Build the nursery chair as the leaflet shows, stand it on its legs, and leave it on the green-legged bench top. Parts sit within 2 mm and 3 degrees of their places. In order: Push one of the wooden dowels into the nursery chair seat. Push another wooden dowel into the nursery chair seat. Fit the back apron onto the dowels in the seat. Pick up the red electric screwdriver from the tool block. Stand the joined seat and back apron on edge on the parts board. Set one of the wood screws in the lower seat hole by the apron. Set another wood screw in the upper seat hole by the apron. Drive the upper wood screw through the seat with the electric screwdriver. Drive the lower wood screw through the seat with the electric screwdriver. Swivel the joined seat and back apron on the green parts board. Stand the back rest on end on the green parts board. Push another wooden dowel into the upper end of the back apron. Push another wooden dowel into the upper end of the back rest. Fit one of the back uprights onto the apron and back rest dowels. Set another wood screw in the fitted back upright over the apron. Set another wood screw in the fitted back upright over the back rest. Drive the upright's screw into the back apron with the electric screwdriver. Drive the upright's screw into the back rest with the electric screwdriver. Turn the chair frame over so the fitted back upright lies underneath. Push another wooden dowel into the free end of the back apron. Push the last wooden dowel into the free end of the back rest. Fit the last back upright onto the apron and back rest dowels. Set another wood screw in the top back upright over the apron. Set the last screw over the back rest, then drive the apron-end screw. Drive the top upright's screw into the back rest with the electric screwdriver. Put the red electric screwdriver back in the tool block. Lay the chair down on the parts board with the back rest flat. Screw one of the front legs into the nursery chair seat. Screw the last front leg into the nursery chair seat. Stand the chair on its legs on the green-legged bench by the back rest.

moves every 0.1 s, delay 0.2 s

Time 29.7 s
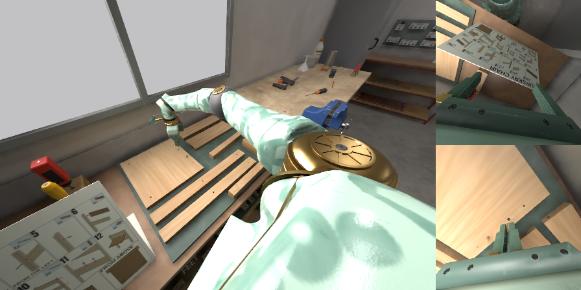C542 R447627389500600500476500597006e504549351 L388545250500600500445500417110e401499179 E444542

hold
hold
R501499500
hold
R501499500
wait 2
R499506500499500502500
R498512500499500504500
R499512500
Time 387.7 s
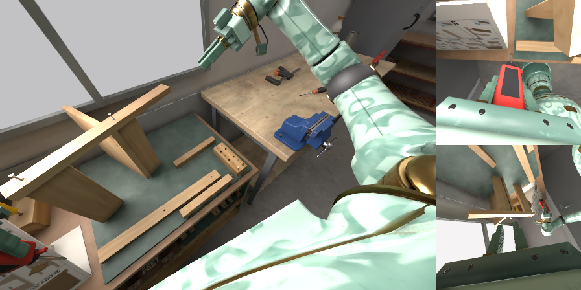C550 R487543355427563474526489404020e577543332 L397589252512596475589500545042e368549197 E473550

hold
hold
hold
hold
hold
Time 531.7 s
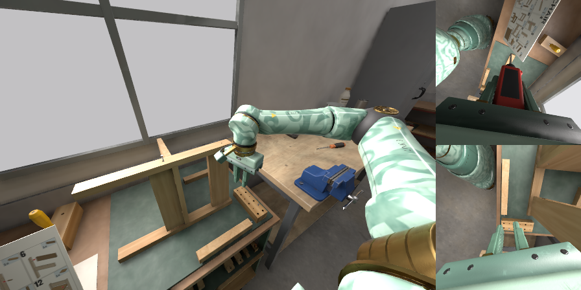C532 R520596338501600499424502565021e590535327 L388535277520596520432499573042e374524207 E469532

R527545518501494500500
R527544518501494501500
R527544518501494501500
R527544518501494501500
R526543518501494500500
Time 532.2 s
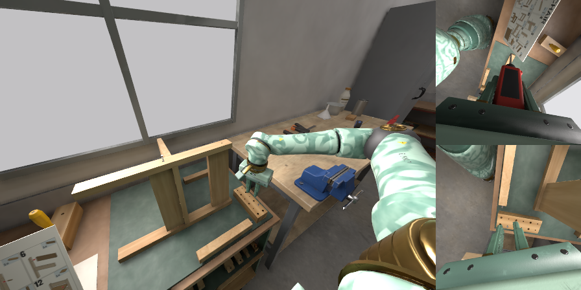C532 R534620347501600499417501556021e598544322 L388535277520596520432499573042e374524207 E469532

R522538516501495500500
R518530512501496500500
R511519507
R505509504501499501500
hold
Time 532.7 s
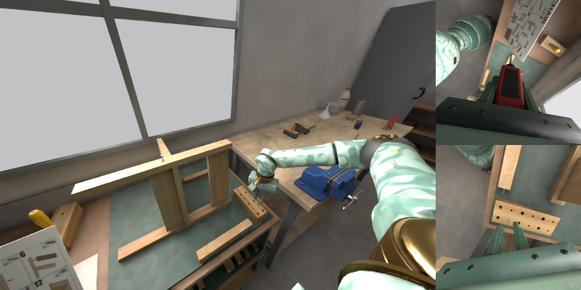C532 R546640355501600499413501549021e600550321 L388535277520596520432499573042e374524207 E469532

hold
hold
R500508501
R500517502
R500519501
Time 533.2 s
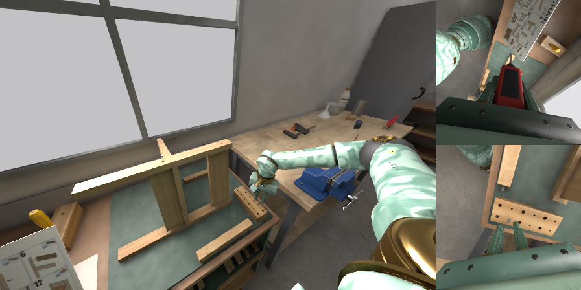C532 R546641356500600500412500548021e600551321 L388535277520596520432499573042e374524207 E469532

R500515501
R500512500
R501511500e493501505
R501507499e496500503
hold
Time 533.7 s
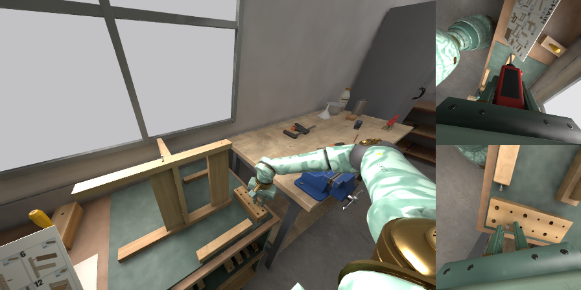C532 R546650356500600500412500548021e597554323 L388535277520596520432499573042e374524207 E469532

hold
R500500499500500500497
hold
R500500500500500500497
hold
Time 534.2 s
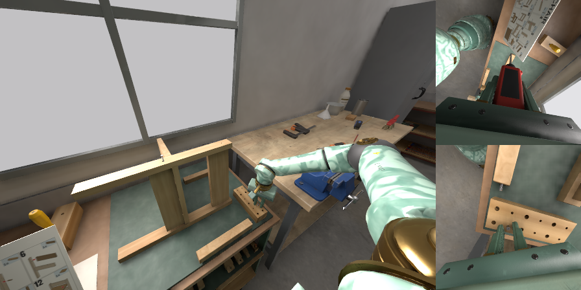C532 R546651356500600500412500548018e596554323 L388535277520596520432499573042e374524207 E469532

R500500500500500500497
hold
R500500500500500500497
hold
R501500499500500500497
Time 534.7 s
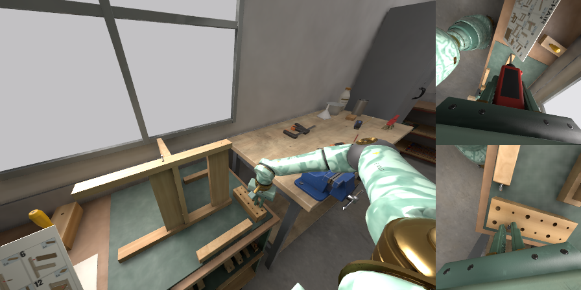C532 R546651356500600500412500548009e596554323 L388535277520596520432499573042e374524207 E469532

hold
hold
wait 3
R501488499
R501476499
R499470500
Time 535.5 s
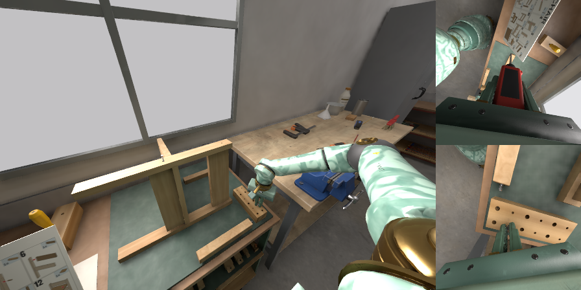C532 R546651356500600500412500548006e596554323 L388535277520596520432499573042e374524207 E469532

R499469500
R495465502499502500500
R491459503499505500500
R486454505499507499500
R484450506499507499500
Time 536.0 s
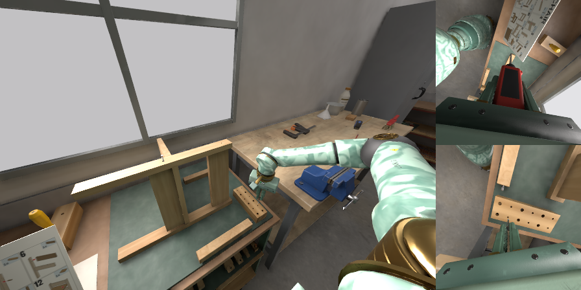C532 R546636357500600500413500549006e600549321 L388535277520596520432499573042e374524207 E469532

R484449506498508499500
R484448505498508499500
R484448506499508499500
R484448506499508499500e487480508
R485448506499508499500e484478509
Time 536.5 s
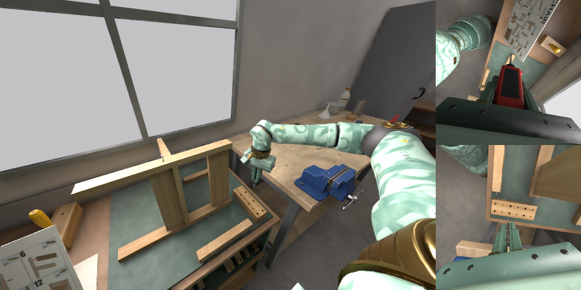C532 R538611360502600498421503561006e598542323 L388535277520596520432499573042e374524207 E469532

R485448506499507499500e483477507
R484449506499507499500
R483449506498508499500
R480451508498508499500
R476454510499508499500
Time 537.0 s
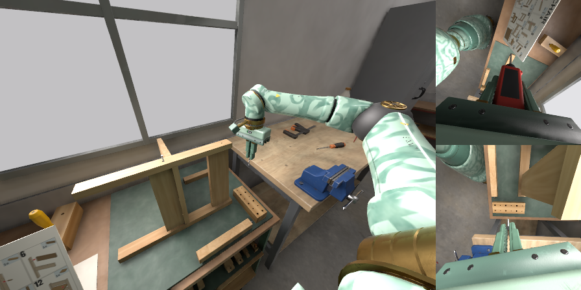C532 R530584364503600496430505571006e589531327 L388535277520596520431499573042e374524207 E469532

R468460513499508499500
R462467516499508499500
R458472519500508499500
R460479518500507499500
R472497511500505499500
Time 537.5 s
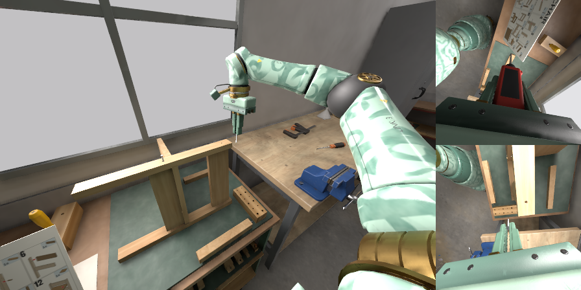C532 R515561370504600493442508581006e570518331 L388535277520596520431499573042e374524207 E469532

R487516505
R497518502501501500500
R501510501
R500503500
hold
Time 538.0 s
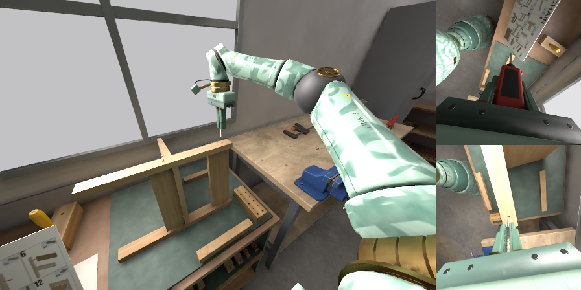C532 R503561375506600492448510585006e554517333 L388535277520596520432499573042e374524207 E469532

hold
hold
hold
hold
R502505499
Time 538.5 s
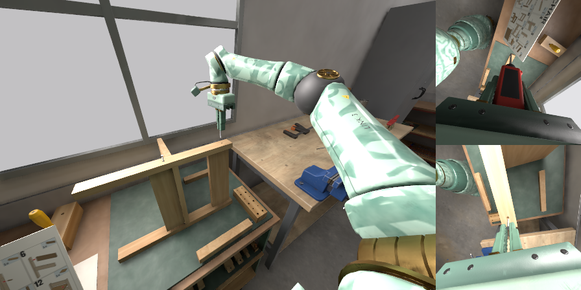C532 R502562376505600493448509585006e554518333 L388535277520596520432499573042e374524207 E469532

R504510499500500499500
R505511499
R504509499
R502506499
R501504499
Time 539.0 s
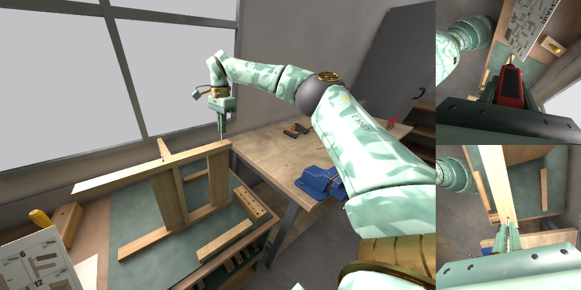C532 R503565375506600493448509585006e556519333 L388535277520596520432499573042e374524207 E469532

R501504499
R501504499
R501503499
hold
hold
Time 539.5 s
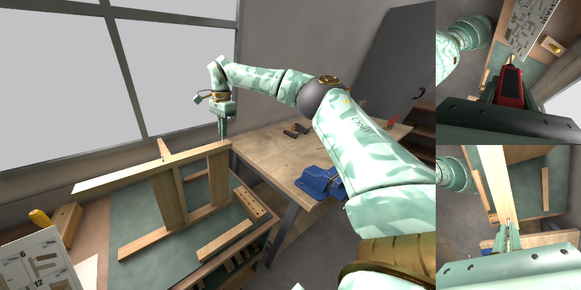C532 R504568375506600493448510585006e557521334 L388535277520596520432499573042e374524207 E469532

hold
R500502499
R501505499
R501507499
R501506499500500500512
R500504499
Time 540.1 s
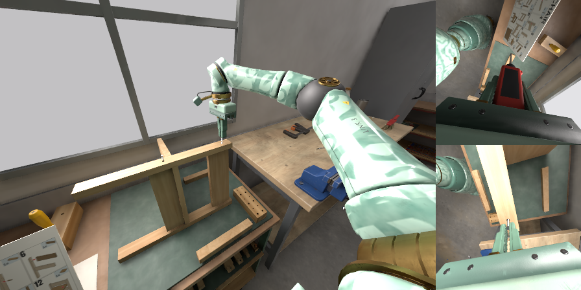C532 R504570375506600493448509585006e558522334 L388535277520596520432499573042e374524207 E469532

hold
hold
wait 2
R501498500
R500490500
R500482500
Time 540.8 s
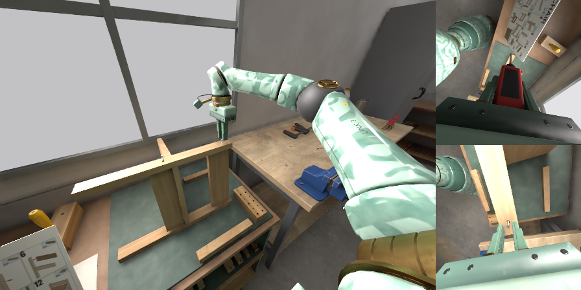C532 R504572375506600493448510585018e558523334 L388535277520596520432499573042e374524207 E469532

R499478500
R500479501
R500486501
hold
hold
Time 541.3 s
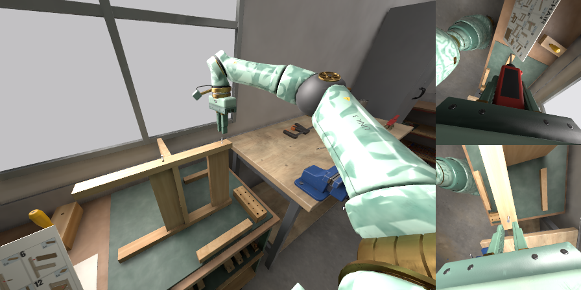C532 R504564376506600493448510585018e556518333 L388535277520596520432499573042e374524207 E469532

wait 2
B500500499
B501499493
B503498482
B506497468
B509495455
